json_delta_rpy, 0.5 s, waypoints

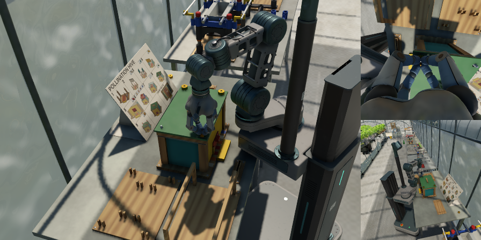R 172 369 210, 0 0 -100, 98 -18 0, 8, tips 0 -14 154, 13 0 154, 0 13 154, -14 0 154. Base. Camera -544 1068 1061, 60 -50 -62, -68 -73 -7

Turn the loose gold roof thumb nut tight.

{"arm": {"position": {"x": -0.1, "y": 0.0, "z": -0.1}, "rotation": {"roll": 0.0, "pitch": 0.0, "yaw": -1.2}, "grip": 0.22, "thumb": {"thumb_x": 0.0, "thumb_y": -14.2, "thumb_z": 3.7}, "index": {"index_x": 14.9, "index_y": 0.0, "index_z": 3.6}, "middle": {"middle_x": 0.0, "middle_y": 14.7, "middle_z": 3.5}, "ring": {"ring_x": -14.3, "ring_y": 0.0, "ring_z": 3.7}}}
